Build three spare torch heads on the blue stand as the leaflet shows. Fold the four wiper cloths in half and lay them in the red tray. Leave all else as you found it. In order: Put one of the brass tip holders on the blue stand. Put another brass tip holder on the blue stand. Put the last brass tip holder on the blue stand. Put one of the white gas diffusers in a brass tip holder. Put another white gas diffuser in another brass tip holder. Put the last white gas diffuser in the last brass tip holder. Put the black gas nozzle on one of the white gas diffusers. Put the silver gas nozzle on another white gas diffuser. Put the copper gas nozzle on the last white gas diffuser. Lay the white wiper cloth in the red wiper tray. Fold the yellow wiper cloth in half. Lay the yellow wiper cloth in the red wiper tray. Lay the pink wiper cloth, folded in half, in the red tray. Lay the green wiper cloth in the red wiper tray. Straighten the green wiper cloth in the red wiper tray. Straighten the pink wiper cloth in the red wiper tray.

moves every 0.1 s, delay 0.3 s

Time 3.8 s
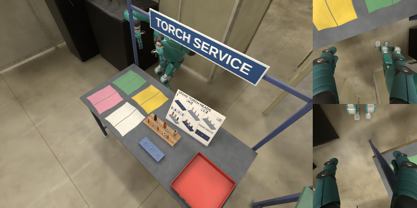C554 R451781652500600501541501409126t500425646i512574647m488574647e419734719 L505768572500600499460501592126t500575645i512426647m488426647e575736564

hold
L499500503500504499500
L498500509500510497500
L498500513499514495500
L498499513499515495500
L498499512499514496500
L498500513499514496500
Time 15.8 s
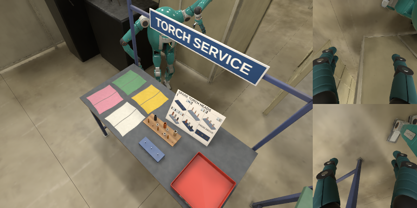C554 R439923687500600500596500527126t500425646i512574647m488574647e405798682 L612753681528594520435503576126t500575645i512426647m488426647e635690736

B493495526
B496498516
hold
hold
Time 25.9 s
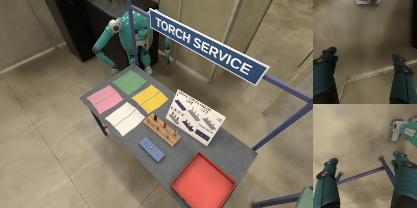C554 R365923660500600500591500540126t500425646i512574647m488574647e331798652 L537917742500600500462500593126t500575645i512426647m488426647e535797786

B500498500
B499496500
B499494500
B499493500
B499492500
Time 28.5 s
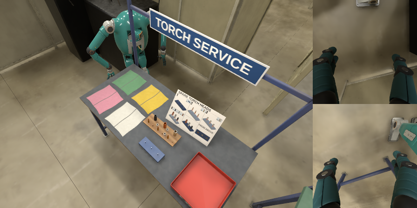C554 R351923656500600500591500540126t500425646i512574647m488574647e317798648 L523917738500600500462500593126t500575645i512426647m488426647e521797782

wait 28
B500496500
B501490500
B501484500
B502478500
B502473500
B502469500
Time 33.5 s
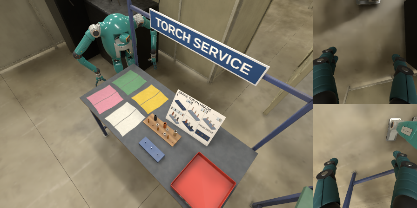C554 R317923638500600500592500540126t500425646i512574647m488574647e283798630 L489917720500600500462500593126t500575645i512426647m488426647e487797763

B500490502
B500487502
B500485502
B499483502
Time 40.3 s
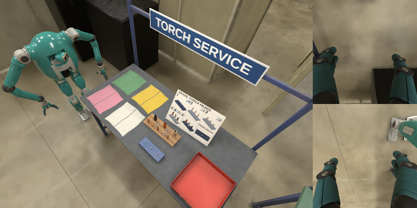C554 R185923530500600500573500568126t500425646i512574647m488574647e156798511 L321917664500600500434500575126t500575645i512426647m488426647e305797705

B502464528
B501463529
B501462530
B501461530
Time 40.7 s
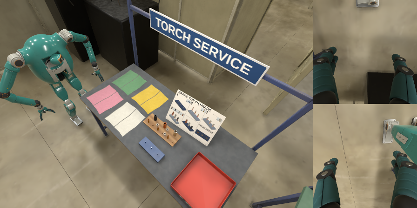C554 R181923514500600500567500574126t500425646i512574647m488574647e153798493 L304917659500600500428500569126t500575645i512426647m488426647e285797698

B501461530
B502461531
B502460531
B502460531
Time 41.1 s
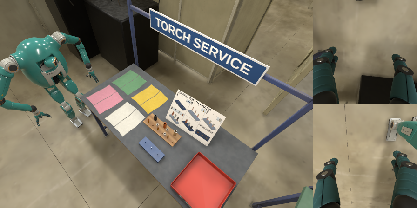C554 R177923495500600500559500581126t500425646i512574647m488574647e152798469 L285917652500600500421500562126t500575645i512426647m488426647e259797688

B501460531
B501461531
B501461530
B502461530
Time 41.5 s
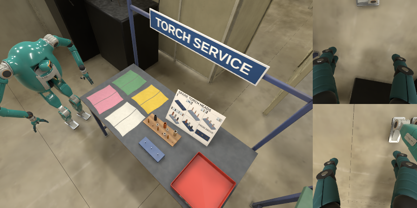C554 R176923476500600500551500586126t500425646i512574647m488574647e153798448 L268917643500600500416500554126t500575645i512426647m488426647e239797676

B502461530
B501462530
B501462529
B501463528
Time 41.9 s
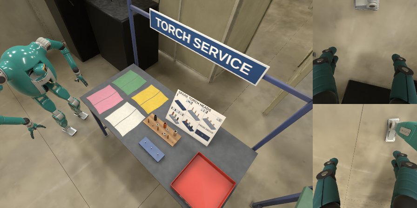C554 R176923458500600500543500590126t500425646i512574647m488574647e156798428 L252917633500600500411500546126t500575645i512426647m488426647e220797663

B501464528
B502465527
B502467526
B501468525
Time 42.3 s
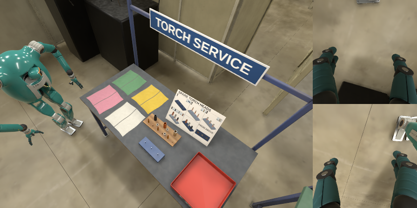C554 R177923443500600500536500593126t500425646i512574647m488574647e159798413 L239917623500600500408500538126t500575645i512426647m488426647e207797652

B501469524
B501470523
B501472522
B500473521
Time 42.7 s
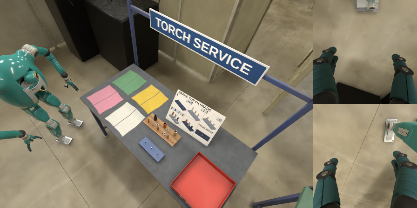C554 R180923426500600500527500596126t500425646i512574647m488574647e166798393 L226917611500600500405500530126t500575645i512426647m488426647e190797635

B500475520
B501477518
B501479517
B500480515
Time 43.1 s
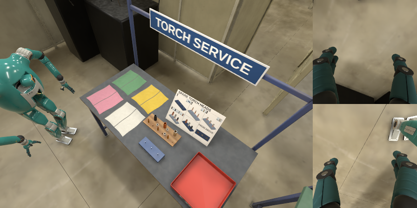C554 R183923415500600500521500598126t500425646i512574647m488574647e170798383 L218917602500600500403500524126t500575645i512426647m488426647e181797626

B500482514
B500484512
B500486511
B501488509
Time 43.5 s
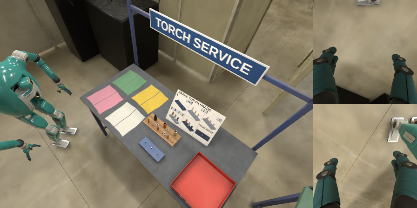C554 R187923404500600500515500599126t500425646i512574647m488574647e175798370 L210917593500600500402500518126t500575645i512426647m488426647e172797614

B501490508
B500492506
B500495504
B500497502
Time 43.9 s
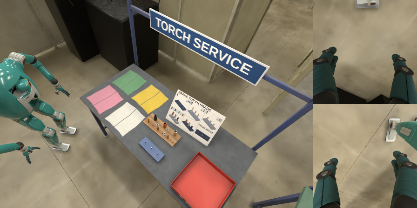C554 R189923399500600500513500599126t500425646i512574647m488574647e178798366 L207917588500600500401500516126t500575645i512426647m488426647e168797609

hold
B500499502
B501497503
B502494505
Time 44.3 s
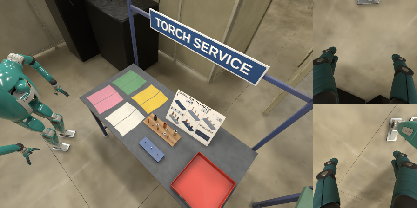C554 R190923396500600500511500599126t500425646i512574647m488574647e179798363 L205917586500600500401500514126t500575645i512426647m488426647e167797607

B502491507
B503489509
B503487510
B504484512
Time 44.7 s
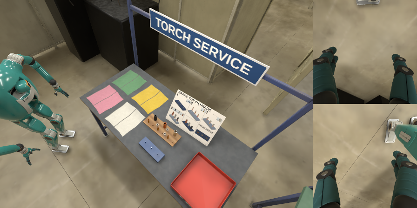C554 R191923395500600500510500599126t500425646i512574647m488574647e181798362 L204917585500600500401500513126t500575645i512426647m488426647e166797605

B505482514
B505480516
B506478518
B507476519
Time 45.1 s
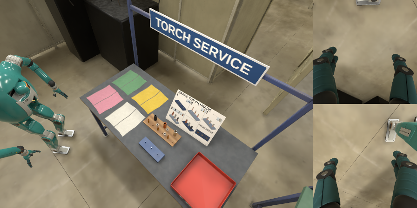C554 R194923389500600500507500600126t500425646i512574647m488574647e185798356 L202917580500600500401500510126t500575645i512426647m488426647e163797599

B507475521
B507473522
B508471524
B509469525
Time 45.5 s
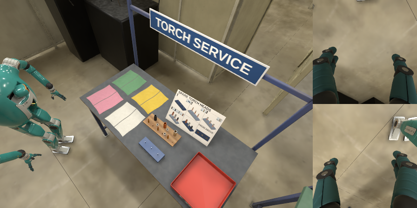C554 R201923380500600500502500600126t500425646i512574647m488574647e194798346 L199917571500600500400500505126t500575645i512426647m488426647e159797587

B509468526
B509466527
B510465528
B510464529
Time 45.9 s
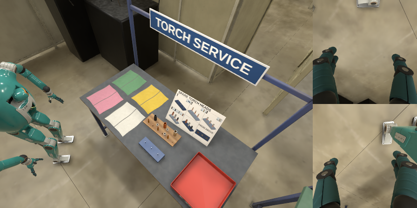C554 R213923367500600500494500600126t500425646i512574647m488574647e210798331 L195917557500600500400500497126t500575645i512426647m488426647e152797568

B511463530
B511463530
B511462531
B511461531
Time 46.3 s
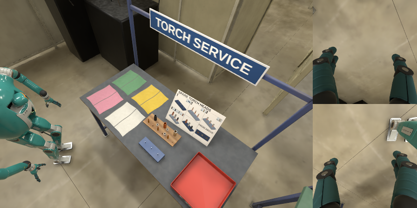C554 R226923354500600500485500599126t500425646i512574647m488574647e227798318 L191917541500600500401500488126t500575645i512426647m488426647e148797548

B511461532
B511461532
B511461532
B511461531
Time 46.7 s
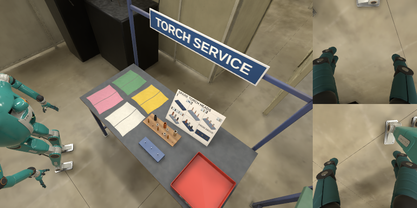C554 R242923341500600500475500597126t500425646i512574647m488574647e247798305 L190917524500600500402500478126t500575645i512426647m488426647e146797527

B511461531
B511462531
B511462531
B511463531
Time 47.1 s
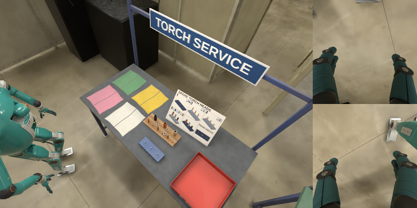C554 R257923331500600500467500594126t500425646i512574647m488574647e262798297 L189917509500600500405500470126t500575645i512426647m488426647e146797511

B510463530
B510464529
B510466528
B509467526
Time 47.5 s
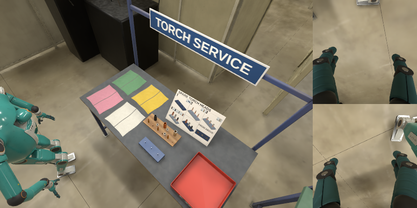C554 R275923322500600500458500591126t500425646i512574647m488574647e284798288 L190917492500600500408500461126t500575645i512426647m488426647e147797490

B509468525
B508470524
B508472523
B508473522
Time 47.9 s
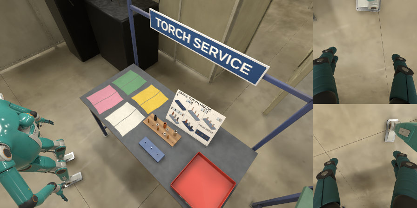C554 R294923313500600500450500586126t500425646i512574647m488574647e308798280 L193917475500600500412500452126t500575645i512426647m488426647e151797466

B507475521
B506477519
B505479517
B505481515
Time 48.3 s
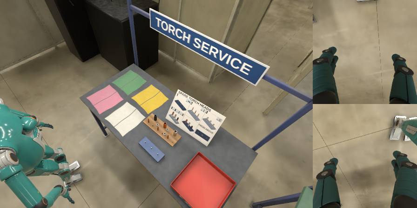C554 R307923309500600500444500583126t500425646i512574647m488574647e320798277 L196917464500600500415500447126t500575645i512426647m488426647e153797455

B505483513
B504485512
B503488510
B503490508
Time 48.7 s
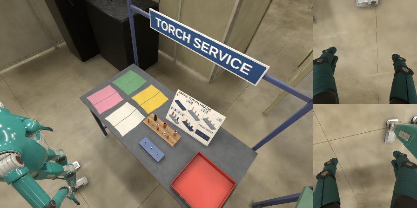C554 R318923306500600500440500580126t500425646i512574647m488574647e333798275 L199917455500600500418500442126t500575645i512426647m488426647e156797444

B502493506
B501495504
hold
B500498501
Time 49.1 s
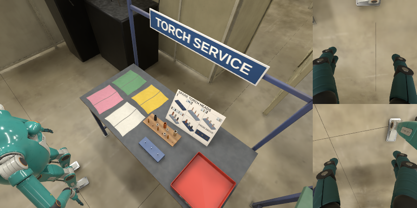C554 R325923305500600500437500578126t500425646i512574647m488574647e341798274 L201917450500600500420500440126t500575645i512426647m488426647e159797436

B500497501
B501494501
B502490501
B502486502
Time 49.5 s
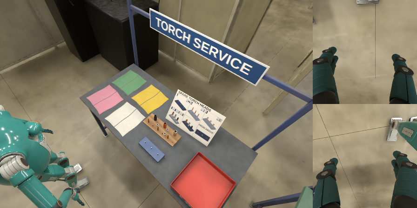C554 R326923304500600500437500578126t500425646i512574647m488574647e343798274 L201917448500600500421500439126t500575645i512426647m488426647e160797435

B502482503
B502479504
B502477504
B503475504
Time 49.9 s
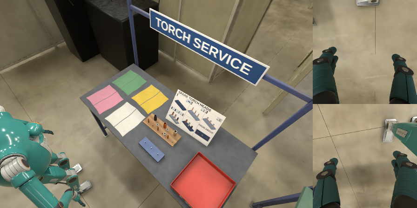C554 R330923301500600500436500577126t500425646i512574647m488574647e347798270 L204917445500600500421500439126t500575645i512426647m488426647e164797430

B503472504
B503469505
B503467505
B504466506
